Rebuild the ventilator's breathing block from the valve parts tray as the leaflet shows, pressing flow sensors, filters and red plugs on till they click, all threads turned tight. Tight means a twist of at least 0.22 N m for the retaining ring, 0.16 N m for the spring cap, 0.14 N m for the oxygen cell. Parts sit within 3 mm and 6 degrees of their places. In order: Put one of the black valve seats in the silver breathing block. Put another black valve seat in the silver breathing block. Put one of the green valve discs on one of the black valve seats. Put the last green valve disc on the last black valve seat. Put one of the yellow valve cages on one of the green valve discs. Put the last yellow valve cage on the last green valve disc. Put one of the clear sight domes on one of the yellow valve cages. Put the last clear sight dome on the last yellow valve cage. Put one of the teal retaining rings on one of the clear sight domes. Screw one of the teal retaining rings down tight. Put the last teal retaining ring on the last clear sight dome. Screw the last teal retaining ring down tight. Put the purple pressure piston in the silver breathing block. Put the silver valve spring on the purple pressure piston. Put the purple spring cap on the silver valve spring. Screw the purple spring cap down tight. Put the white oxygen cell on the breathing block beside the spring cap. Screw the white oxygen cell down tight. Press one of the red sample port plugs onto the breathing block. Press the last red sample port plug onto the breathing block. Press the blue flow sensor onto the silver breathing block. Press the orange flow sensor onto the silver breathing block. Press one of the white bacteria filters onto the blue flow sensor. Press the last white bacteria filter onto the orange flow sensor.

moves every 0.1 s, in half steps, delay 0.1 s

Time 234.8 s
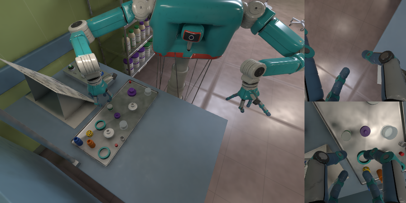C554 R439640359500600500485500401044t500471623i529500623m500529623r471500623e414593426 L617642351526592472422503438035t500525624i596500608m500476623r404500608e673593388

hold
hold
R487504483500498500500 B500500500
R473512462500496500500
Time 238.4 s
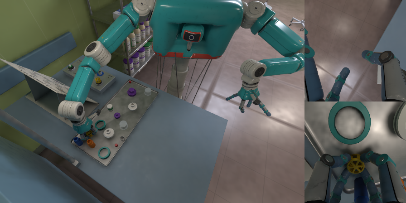C554 R420673330500600500493500400026t500481624i520500623m500520624r481500623e436604399 L618642351526592472422503437035t500525624i596500608m500476623r404500608e673593388

R501438506
R511426527500504500500
R520428553500510500500r512500495
R529448579500516498500e432488580
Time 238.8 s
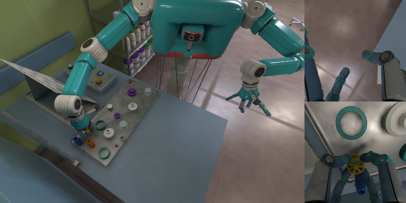C554 R422661334500600500491500400025t500481623i520500623m500520624r482500623e427601408 L618642351526592472422503437035t500525624i596500608m500476623r404500608e673593388

R537470597502518498500
R541486607502518498500
R541490607500520498500
R539492606500520498500
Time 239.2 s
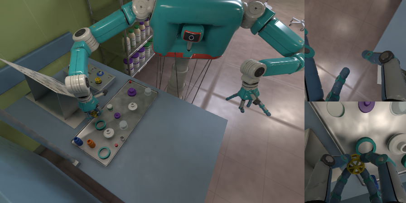C554 R429655354499600500479500402025t500481623i520500623m500520624r482500623e415599427 L618642351526592472422503437035t500525624i596500608m500476623r404500608e673593388

R537492606502520498500
R531492608502520498500
R521492608500520498500
R504490609500520498500
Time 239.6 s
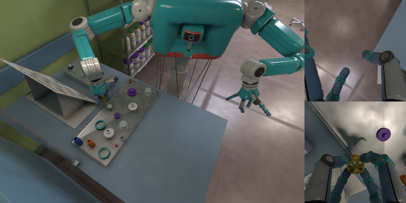C554 R437653376499600500464500407025t500481623i520500623m500520624r482500623e408592445 L618642351526592472422503437035t500525624i596500608m500476623r404500608e673593388

R491490604500520498500
R486492579502514498500e493406556 Le500498500
R486494550502510498500e501420525
R485494536500508500500 L500498500
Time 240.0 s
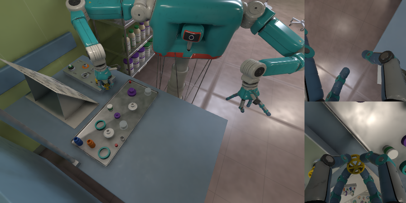C554 R435652396500600500453500412025t500481623i520500623m500520624r482500623e406573458 L618642351526592472422503438035t500525624i596500608m500476623r404500608e673593388

R485494534500506500500
R489496534500504498500e507450516
R488496538500506498500e501504547
R474494556500512500500e501556594
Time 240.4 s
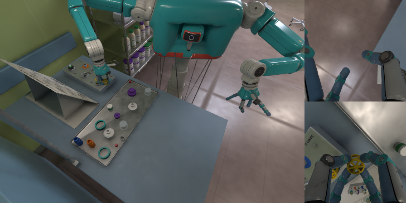C554 R433651402501600500450500414025t500481623i520500623m500520624r482500623e407564463 L618642351526592472422503438035t500525624i596500608m500476623r404500608e673593388

R460490574500516502500e511574623
R451486582500516502500e526578630
R442486584502518502500e543586629
R430488582502520502500e555588611
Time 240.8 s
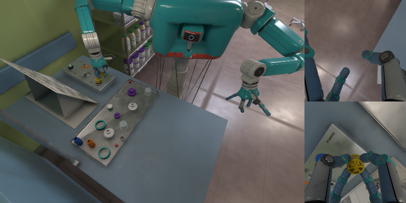C554 R424649418500600500440500420025t500481623i520500623m500520624r482500623e413582491 L618642351526592472422503438035t500525624i596500608m500476623r404500608e673593388

R420490573502518500500e555580581
R410492561500518500500e546568552
R405492546500520500500e526538524
R399492536502520500500e507508507
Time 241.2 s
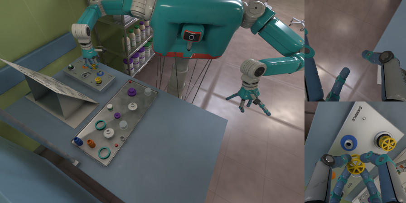C554 R406647433501600500429500430025t500481623i520500623m500520624r482500623e422595504 L618642351526592472422503437035t500525624i596500608m500476623r404500608e673593388

R395492532502518502500e493494493
R394492529502518502500e488490487
R394492529500520502500e484488480
R396498530500520502500
